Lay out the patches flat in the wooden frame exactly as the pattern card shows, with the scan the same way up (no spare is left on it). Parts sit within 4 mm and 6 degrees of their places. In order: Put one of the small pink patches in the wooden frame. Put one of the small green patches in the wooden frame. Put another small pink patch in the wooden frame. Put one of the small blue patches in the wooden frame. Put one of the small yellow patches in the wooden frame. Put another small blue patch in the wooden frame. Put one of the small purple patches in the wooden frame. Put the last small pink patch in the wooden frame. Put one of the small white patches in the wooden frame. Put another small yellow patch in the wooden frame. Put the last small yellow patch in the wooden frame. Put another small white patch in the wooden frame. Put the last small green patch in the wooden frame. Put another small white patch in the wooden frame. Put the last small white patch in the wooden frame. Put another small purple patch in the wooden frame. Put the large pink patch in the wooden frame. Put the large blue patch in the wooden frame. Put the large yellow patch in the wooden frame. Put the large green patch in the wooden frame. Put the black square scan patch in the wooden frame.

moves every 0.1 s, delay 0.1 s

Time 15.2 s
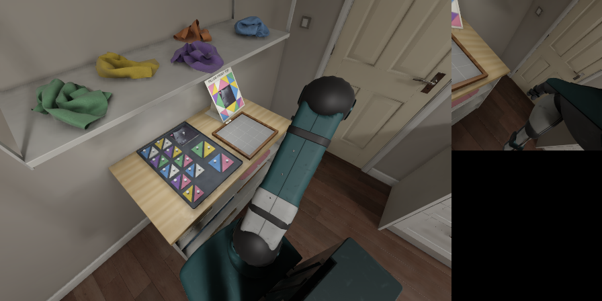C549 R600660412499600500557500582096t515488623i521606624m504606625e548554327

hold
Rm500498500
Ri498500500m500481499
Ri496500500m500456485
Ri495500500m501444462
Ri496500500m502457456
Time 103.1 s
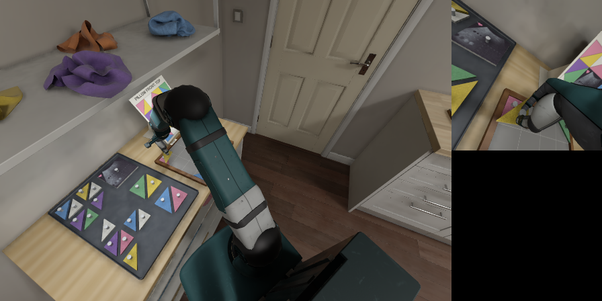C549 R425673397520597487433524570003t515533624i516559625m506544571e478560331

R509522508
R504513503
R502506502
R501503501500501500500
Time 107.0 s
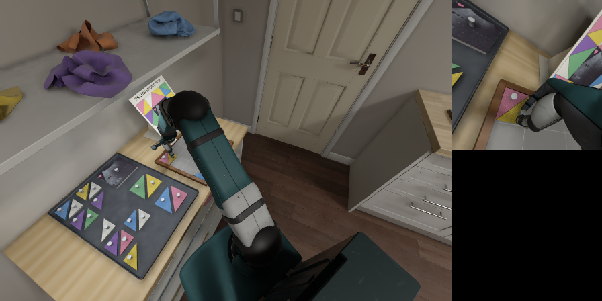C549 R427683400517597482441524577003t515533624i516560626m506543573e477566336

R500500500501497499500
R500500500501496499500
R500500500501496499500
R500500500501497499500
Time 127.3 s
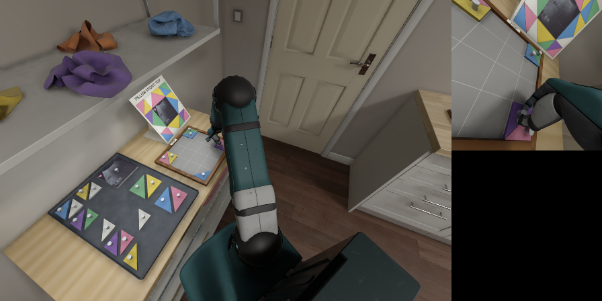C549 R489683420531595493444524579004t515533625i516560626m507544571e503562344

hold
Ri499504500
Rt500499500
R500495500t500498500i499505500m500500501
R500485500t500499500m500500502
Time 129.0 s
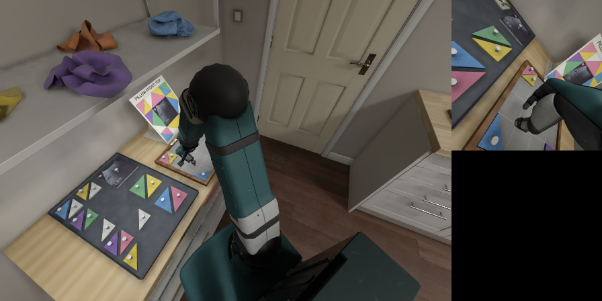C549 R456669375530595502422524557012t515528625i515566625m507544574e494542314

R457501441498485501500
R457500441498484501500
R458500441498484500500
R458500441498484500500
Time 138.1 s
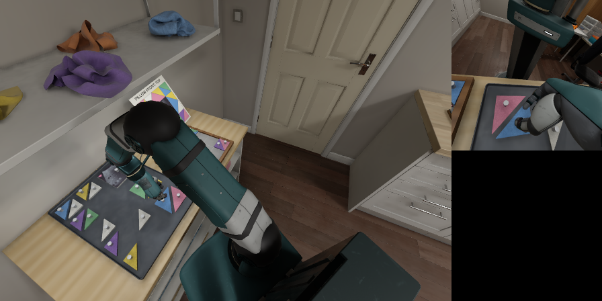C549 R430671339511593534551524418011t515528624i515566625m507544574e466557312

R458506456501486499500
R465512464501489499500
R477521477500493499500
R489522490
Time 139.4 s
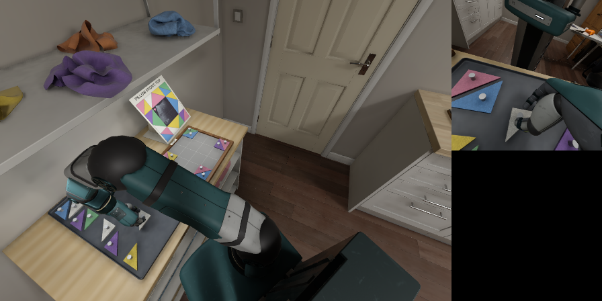C549 R412680320505593537566524429011t515528624i515566625m507544574e451566300

R500508500
R501511500
R501512500
R501510501t500504500i500496500
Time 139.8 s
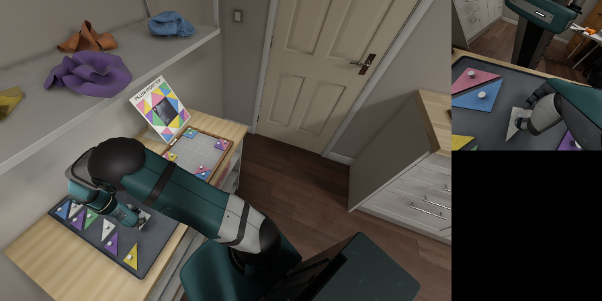C549 R412683320505593537566524429011t515528624i515566625m507544574e450568300

R500506501
Ri500496500
Rt499503500i500496500
Rt499503500i500496500
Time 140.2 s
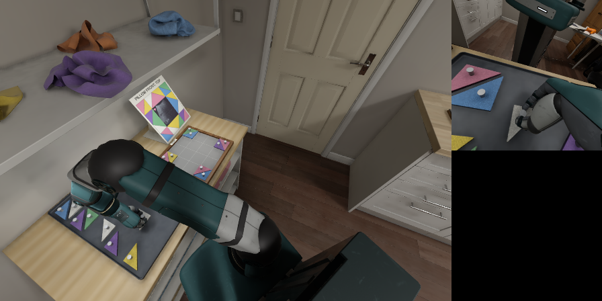C549 R412686320505593537566524429006t516531624i515562625m507544574e449569301

Rt500503500i501495500
Rt500499500i500499500
R500501500t500501499i500498499m500500499
Rm500500498
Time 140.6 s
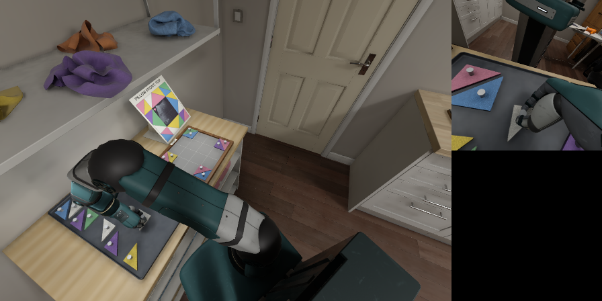C549 R412685320505593537566524429004t515532624i516560626m507544574e449569301

R501494500t500504499i500497499
R501481501501501500500m500500498
R501470509503508501500
R503465520508518503500
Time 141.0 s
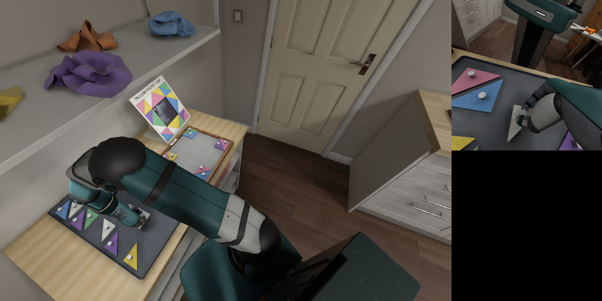C549 R412681320506592538565525428003t515533624i516559625m507544571e450567300

R504471531511527505500m500500499
R504485537513534506500
R504496539514537507500
R503500540513538507500
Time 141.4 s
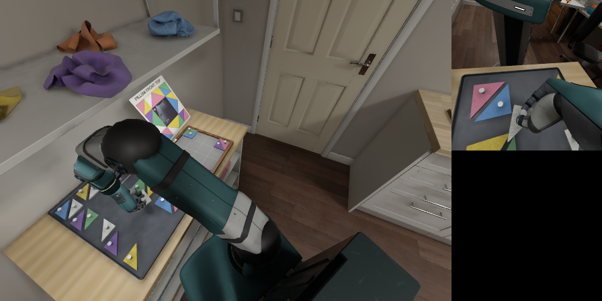C549 R414671334517586548529542414003t515533624i516559625m507544571e457561305

R504500540512538507500
R504500541512538507500
R504500541511538508500
R504500542510538508500
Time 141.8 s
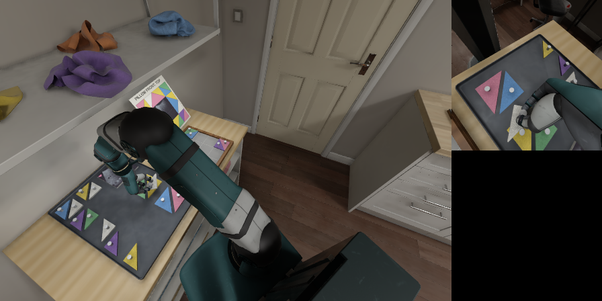C549 R417671351536580548477557421003t515533624i516559625m507544571e462560313

R504500543509539508500
R505500543509539509500
R505499543508538509500
R506499544507538510500
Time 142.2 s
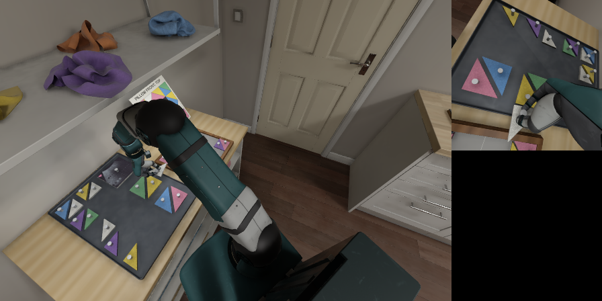C549 R420671369551580533434560455003t515533624i516559625m507544571e466561320

R506499545507538510500
R507499545506538511500
R508499545506538512500
R509499545506538513500
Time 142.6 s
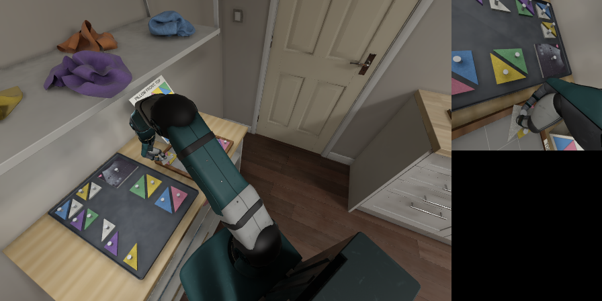C549 R423671387551585511414551504003t515533624i516559625m507544571e471563328

R509499545505538514500
R510499546505538515500
R510507542504533514500
R508521534503526512500
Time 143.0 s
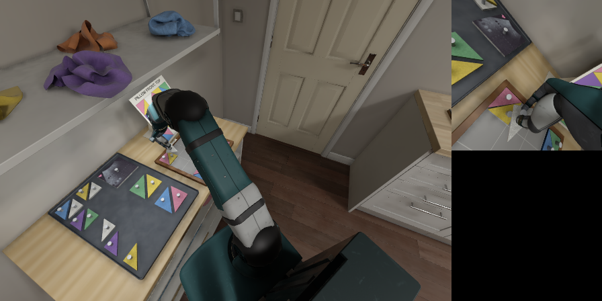C549 R426671405534594493422533554003t515533624i516559625m507544571e476565334

R506529523502518508500
R506527513501509504500
R505518505
R503509502
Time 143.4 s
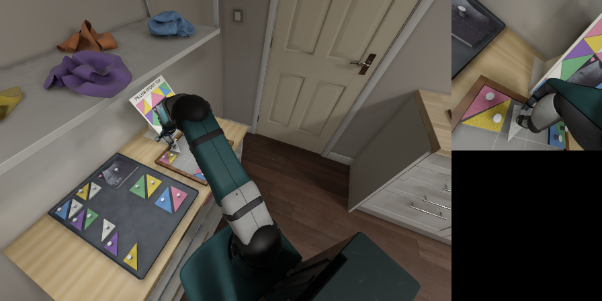C549 R428681413523596488433525570003t515533624i516559625m507544570e477572341

R501504501501500500500
R500502501t501502500
hold
hold
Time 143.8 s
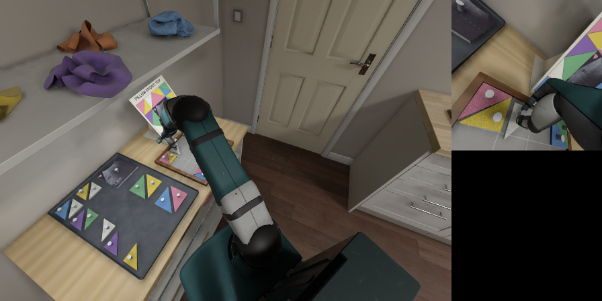C549 R428683414523597489433524571003t515533624i516559625m507544570e477573342

hold
R500500500500502500500
R498500499499503501500
R497500499499504501500
R496500499499504501500
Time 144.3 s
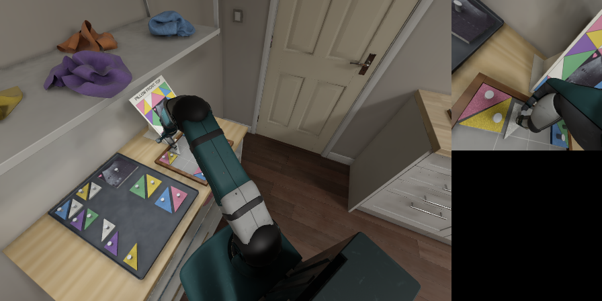C549 R428683413522597488435524572003t515533624i516559625m507544570e477573342

R495500499499503501500
R494500498499502501500
R495501498
hold
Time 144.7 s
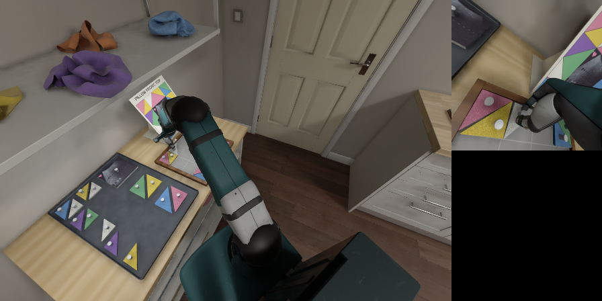C549 R426683413520597485437524574003t515533624i516559625m507544570e476574342

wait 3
Rt501502500i500499500
Rt501500500i500499500
Rt500498500i500502500
Rt500496500i500504500
R500500500
Rt500498500
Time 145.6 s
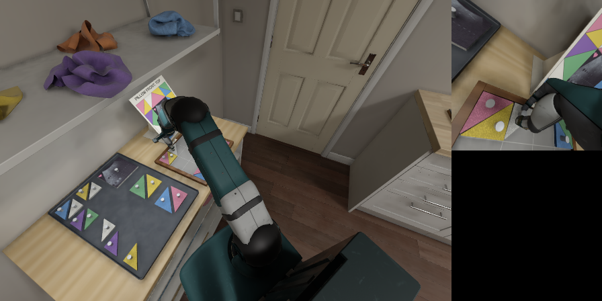C549 R425683413520597485437524574006t515531625i516560625m507544570e476574341

Ri499503500
hold
R500495500t500499500i499503500
R500485500i499503500
R499474493500499500500i500502500m500500501
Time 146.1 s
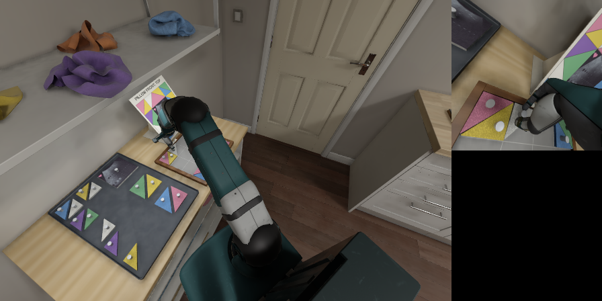C549 R425683412520597485437524574009t515529624i515563625m507544570e476573341

R498465481500497500500m500500502
R496469464500495500500
R495483448500492499500m499500502
R493495438500490499500m499500502
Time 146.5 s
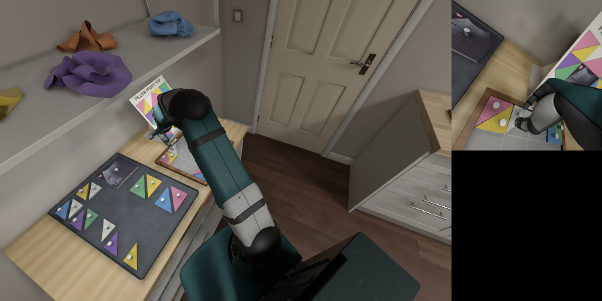C549 R424671405520597486435524572011t515528624i515565625m507544572e478563334

R492499435500489499500
R492500434500489499500
R492500433500488499500
R492500433500487499500
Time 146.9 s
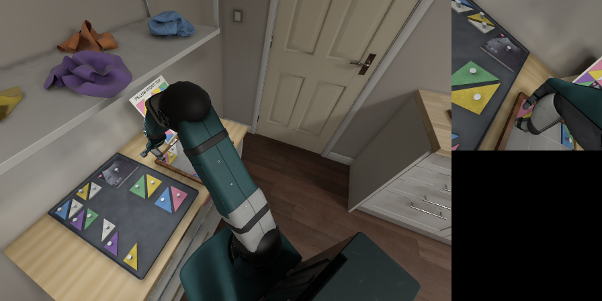C549 R422669379523597491425524561011t515528624i515565625m506544574e479552321

R491500433500486499500
R491500432500486500500
R491500431500485500500
R491500431500484499500
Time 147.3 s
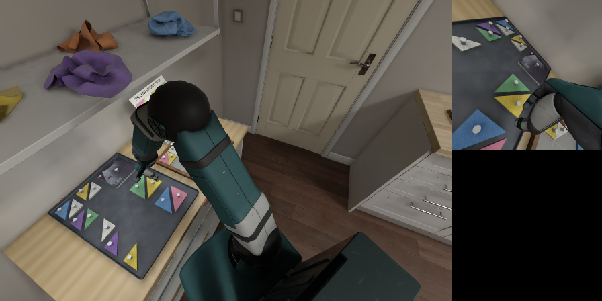C549 R419669352525597496414524546011t515528625i515565625m506544574e480546309

R491501432500483499500
R491501431500483500500
R491500430500482500500
R491500430500481500500
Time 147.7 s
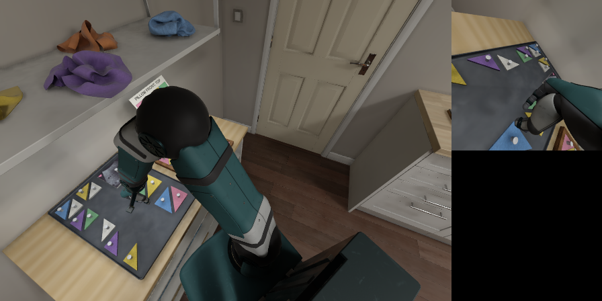C549 R416669326525597503406524524011t515528625i515565625m506544574e480542297

R491500430500481500500
R492504431500482500500
R493510434500482500500
R494518446500486500500
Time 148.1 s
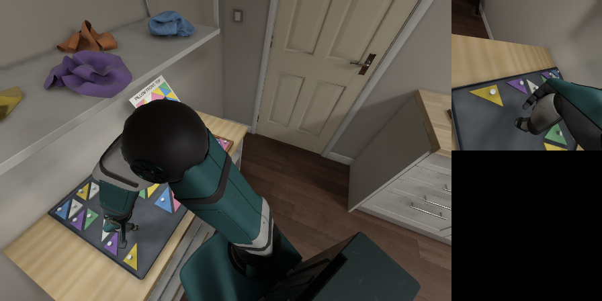C549 R412670299524597511403524498011t515528625i515565625m506544574e480541288

R495525465500491500500
R497523481
R499515491
R500506495500500500500
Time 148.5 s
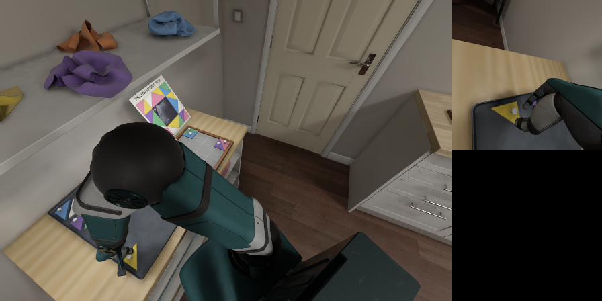C549 R411678285522596515404524484011t515528625i515565625m506544574e472545283

R500502497
R500501499500500500500
hold
hold
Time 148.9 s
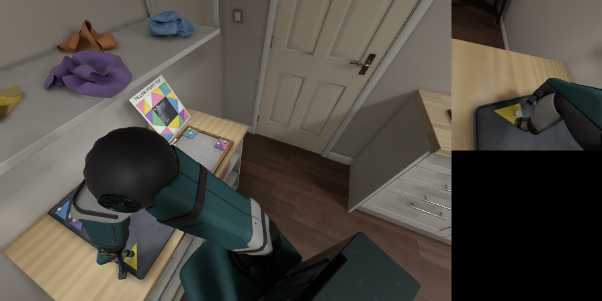C549 R410680283522596514404524484011t515528625i515565625m506544574e470546282

hold
R499505500
R499510500
R499513500
R499511500t500506500i500496500
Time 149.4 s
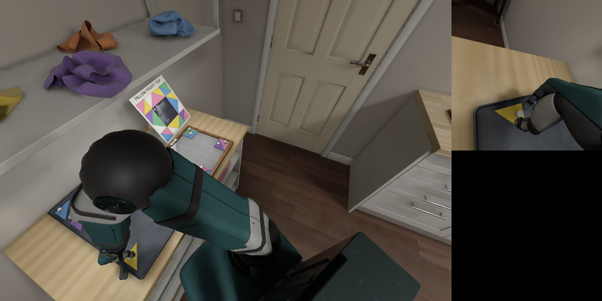C549 R410683283522596514404524484011t515528625i515565625m506544574e468547283

R500507500
R500504500
Rt500505500i500496500
Rt500505500i500496500
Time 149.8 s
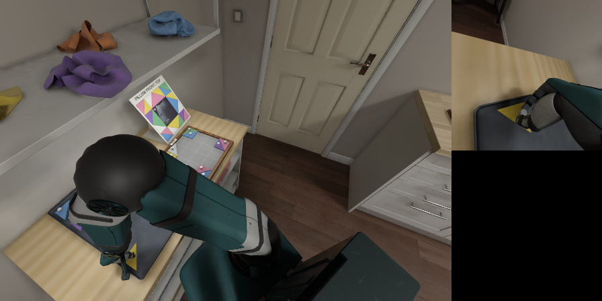C549 R410686283522596514404524484004t515533625i516562625m506544574e466549283

Rt500499500i500496500
Rt500503499i500498499
Rm500500498
Rt500507498i500497499m500500497
R500498500t500506499
R501488501
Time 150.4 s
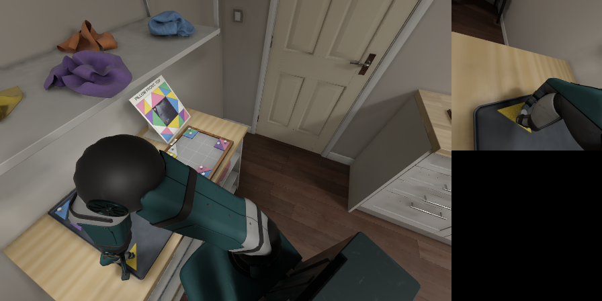C549 R410686283522597514404524484003t515534625i516560625m506544572e465549283

R501477505500502500500
R504468518499507500500
R506466532499512500500
R509476549498518500500
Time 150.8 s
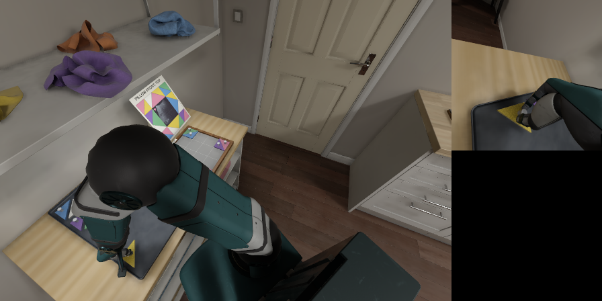C549 R411677286522597513404524488002t515535625i515561626m506544571e473544284

R512488561498523500500
R513497568497525500500
R514500570498525501500
R514500571498524501500
